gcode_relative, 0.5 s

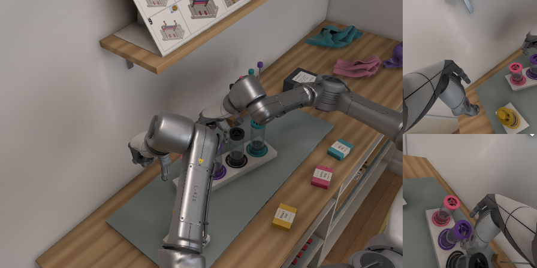R 683 26 199, 0 0 -100, 94 35 0, 42, tips 12 11 134, 16 90 136, 7 47 80, -11 44 71. L 638 304 345, 0 0 -100, -100 8 0, 41, tips 12 -12 134, 16 -90 136, 7 -47 80, -11 -43 71. Base. Camera 92 701 1084, 50 -52 -69, -76 -64 -6

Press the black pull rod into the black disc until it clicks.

T1 G91 G1 X26.0 Y-56.7 Z41.1 A-0.2 B0.1 C-0.4 S26.9
T1 M100 (thumb) 1.6 10.7 0.0
T1 M100 (index) 0.1 -9.0 0.0
